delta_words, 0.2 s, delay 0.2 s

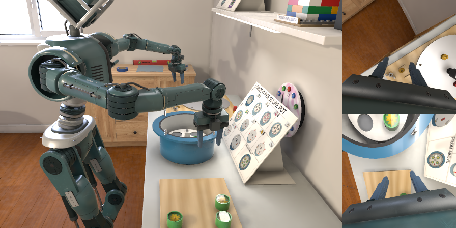R 143 487 891, 1 99 12, 97 -4 24, 58. L 57 531 1820, 13 98 16, 75 1 -67, 56. Base. Camera 635, 1 39 92, 100 -1 0

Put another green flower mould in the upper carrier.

R right 15 down 43 near 96 tipaway 5 cw 38 tipright 1 L right 0 B500500500
